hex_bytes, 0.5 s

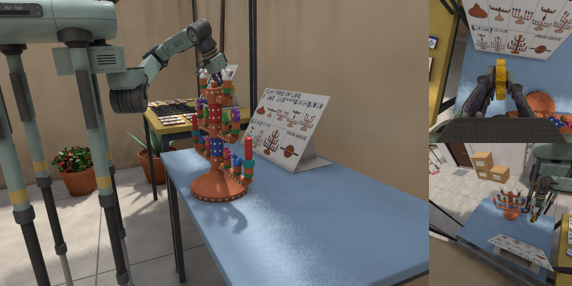R 46 118 1101, 39 90 22, 50 -1 -87, 19. Base. Camera 408, -1 29 96, 100 5 0

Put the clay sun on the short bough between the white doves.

7B0A785EB5F17E8C1FEBF800800800
